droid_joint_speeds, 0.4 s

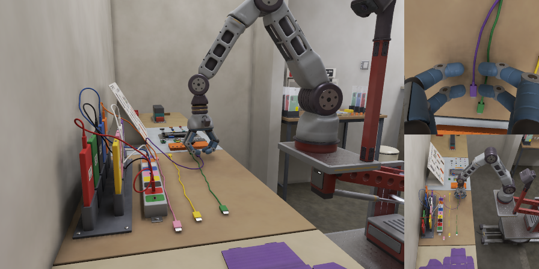R joints 4 29 119 10 34 -18, 776 -9 19, -2 10 -99, 99 11 -1, 18, tips 19 -17 131, 18 17 131, -18 17 130, -18 -17 130. Torso joints 336. Base. Camera 1008 977 310, -23 -95 -21, -97 23 0

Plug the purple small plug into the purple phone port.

[-0.01, 0.08, 0.02, 0.03, -0.10, -0.03, 0.86, 0.000, 0.000, 0.000, 0.000, 0.000, 0.000, 0.000, 0.000, 0.000, 0.000, 0.000, 0.000, 0.000, 0.000, 0.000, 0.000]
